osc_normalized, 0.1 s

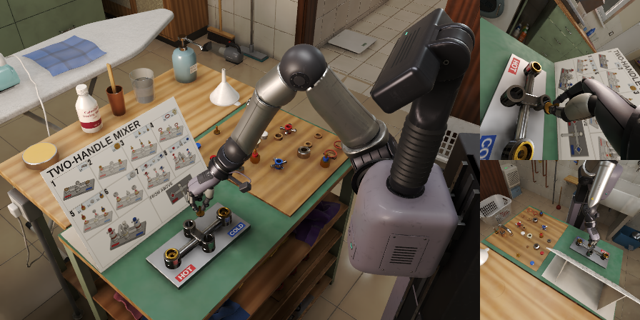R 483 -164 109, 7 3 -100, 93 35 7, 0, tips 12 32 104, 14 48 105, 5 37 58, -9 35 51. Base. Camera 302 625 1000, 7 -74 -67, -100 -9 -1

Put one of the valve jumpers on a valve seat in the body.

[0.069, 0.134, -0.009, 0.002, 0.000, 0.016, 1.00, 0.000, 0.000, 0.000, 0.000, 0.000, 0.000, 0.000, 0.000, 0.000, 0.000, 0.000, 0.000, 0.000, 0.000, 0.000]
